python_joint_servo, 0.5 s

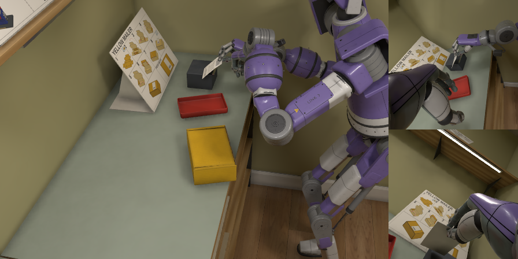R joints 0 7 17 130 22 -17 -8, 458 -298 975, 81 -9 -57, 57 -6 82, 0, tips 16 42 124, 23 52 126, 7 53 125, -10 43 56. L joints 79 25 -51 128 60 -92 23, 382 -32 1052, 0 0 -100, -50 87 0, 43, tips 15 -18 124, 24 -76 125, 6 -76 125, -10 -40 66. Torso joints 463. Base. Camera 481 1386 1921, 5 -79 -61, -100 -3 -4
right.servo_j([-0.006, 0.120, 0.296, 2.265, 0.377, -0.304, -0.142])
right.gripper.move(0.000)
right.move_thumb(0.016, 0.042, 0.124)
right.move_index(0.023, 0.052, 0.126)
right.move_middle(0.007, 0.053, 0.125)
right.move_ring(-0.010, 0.043, 0.056)
left.servo_j([1.371, 0.429, -0.882, 2.236, 1.054, -1.612, 0.396])
left.gripper.move(0.043)
left.move_thumb(0.015, -0.018, 0.124)
left.move_index(0.024, -0.076, 0.125)
left.move_middle(0.006, -0.076, 0.125)
left.move_ring(-0.010, -0.040, 0.066)
torso.move(0.463)
base.move(0.000, 0.000, 0.000)

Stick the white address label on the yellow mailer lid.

right.servo_j([0.043, 0.168, 0.026, 2.217, 0.116, -0.268, 0.055])
right.move_thumb(0.017, 0.054, 0.119)
right.move_index(0.022, 0.045, 0.123)
right.move_middle(0.006, 0.048, 0.122)
left.servo_j([1.369, 0.430, -0.883, 2.236, 1.053, -1.611, 0.396])
left.gripper.move(0.042)
left.move_middle(0.006, -0.076, 0.126)
